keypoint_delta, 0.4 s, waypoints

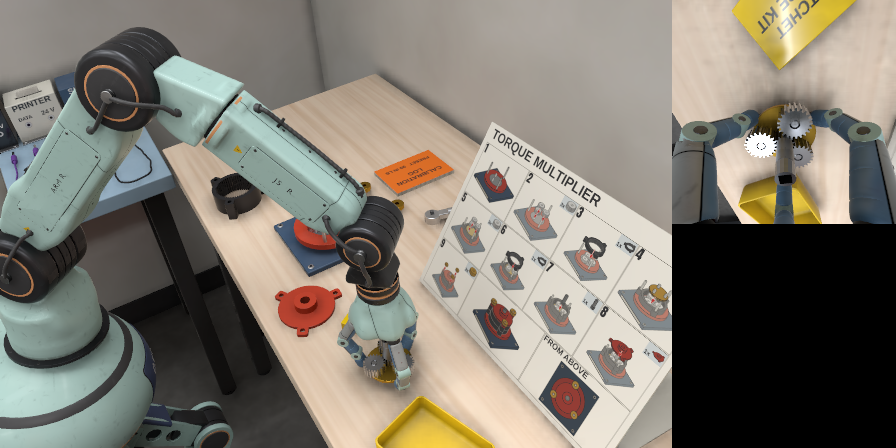R -25 770 627, 1 100 0, 98 -1 -19, 65, tips 0 -40 146, 35 21 146, -35 21 146. Base. Camera 791, -8 62 78, 99 14 0

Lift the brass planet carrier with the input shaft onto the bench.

R500500500486500503512500498t500492500i507504500m493504500 B500500500
